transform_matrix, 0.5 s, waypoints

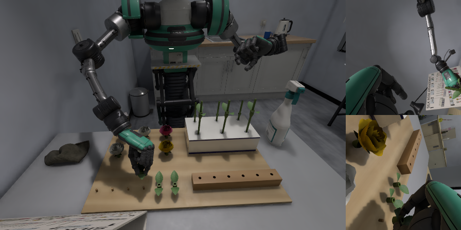R 629 -173 857, 53 -8 -84, 15 99 0, 1, tips 15 34 124, 16 57 126, 6 43 67, -10 40 59, -21 40 53. L 416 198 1107, 73 -52 -45, 25 81 -53, 10, tips 15 -29 124, 15 -65 125, 6 -43 74, -10 -40 66, -22 -39 59. Base. Camera 961 -97 1272, -84 6 -54, 9 100 -3
right matrix: -0.835 0.146 0.530 0.629 0.125 0.989 -0.076 -0.173 -0.535 0.003 -0.845 0.857; gripper: 0.001; thumb: 0.015 0.034 0.124; index: 0.016 0.057 0.126; middle: 0.006 0.043 0.067; ring: -0.010 0.040 0.059; little: -0.021 0.040 0.053
left matrix: -0.640 0.250 0.726 0.416 -0.275 0.808 -0.521 0.198 -0.717 -0.534 -0.448 1.107; gripper: 0.010; thumb: 0.015 -0.029 0.124; index: 0.015 -0.065 0.125; middle: 0.006 -0.043 0.074; ring: -0.010 -0.040 0.066; little: -0.022 -0.039 0.059
base: 0.000 0.000 0.000

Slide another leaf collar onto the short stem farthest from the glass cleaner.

right matrix: -0.843 0.139 0.520 0.545 0.127 0.990 -0.059 -0.136 -0.523 0.016 -0.852 0.922; gripper: 0.000; thumb: 0.016 0.043 0.121; index: 0.018 0.045 0.122; middle: 0.006 0.044 0.064; ring: -0.010 0.041 0.057; little: -0.021 0.041 0.052
left matrix: -0.640 0.250 0.726 0.415 -0.276 0.808 -0.521 0.198 -0.717 -0.534 -0.449 1.107; little: -0.021 -0.040 0.058
